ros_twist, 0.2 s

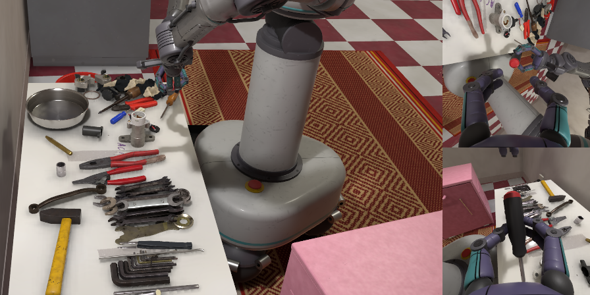R 269 24 169, 16 91 -37, 98 -17 0, 14, tips 0 -13 95, 8 13 97, -8 12 96. L 283 93 245, -11 -66 -74, 4 -75 66, 34, tips 0 23 97, 8 -22 97, -8 -22 97. Camera 475 1153 838, -24 -78 -58, -97 21 11

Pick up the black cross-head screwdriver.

right_twist: {linear: {x: 0.000, y: 0.000, z: 0.000}, angular: {x: 0.00, y: 0.00, z: 0.00}}
right_gripper: {position: 0.000}
right_thumb: {thumb_x: 0.000, thumb_y: 0.000, thumb_z: 0.000}
right_index: {index_x: 0.000, index_y: 0.000, index_z: 0.000}
right_middle: {middle_x: 0.000, middle_y: 0.000, middle_z: 0.000}
left_twist: {linear: {x: 0.000, y: 0.000, z: 0.000}, angular: {x: 0.00, y: 0.00, z: 0.00}}
left_gripper: {position: 0.034}
left_thumb: {thumb_x: 0.000, thumb_y: 0.000, thumb_z: 0.000}
left_index: {index_x: 0.000, index_y: 0.000, index_z: 0.000}
left_middle: {middle_x: 0.000, middle_y: 0.000, middle_z: 0.000}
